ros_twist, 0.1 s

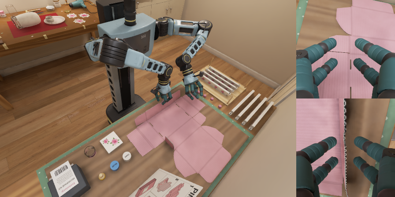R 396 -14 84, 16 -1 -99, -99 1 -16, 25, tips 19 -21 131, 19 20 131, -19 21 131, -19 -21 131. L 530 121 151, 77 -11 -62, 0 -98 18, 26, tips 19 21 131, 19 -21 131, -19 -21 131, -19 21 131. Base. Camera 741 -487 782, -45 45 -77, 65 76 6

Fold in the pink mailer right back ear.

right_twist: {linear: {x: 0.007, y: -0.002, z: -0.010}, angular: {x: 0.00, y: 0.00, z: 0.00}}
right_gripper: {position: 0.014}
right_thumb: {thumb_x: 0.000, thumb_y: 0.000, thumb_z: 0.000}
right_index: {index_x: 0.000, index_y: 0.000, index_z: 0.000}
right_middle: {middle_x: 0.000, middle_y: 0.000, middle_z: 0.000}
right_ring: {ring_x: 0.000, ring_y: 0.000, ring_z: 0.000}
left_twist: {linear: {x: 0.000, y: 0.000, z: 0.000}, angular: {x: 0.00, y: 0.00, z: 0.00}}
left_gripper: {position: 0.027}
left_thumb: {thumb_x: 0.000, thumb_y: 0.000, thumb_z: 0.000}
left_index: {index_x: 0.000, index_y: 0.000, index_z: 0.000}
left_middle: {middle_x: 0.000, middle_y: 0.000, middle_z: 0.000}
left_ring: {ring_x: 0.000, ring_y: 0.000, ring_z: 0.000}
cmd_vel: {linear: {x: 0.000, y: 0.000}, angular: {z: 0.00}}
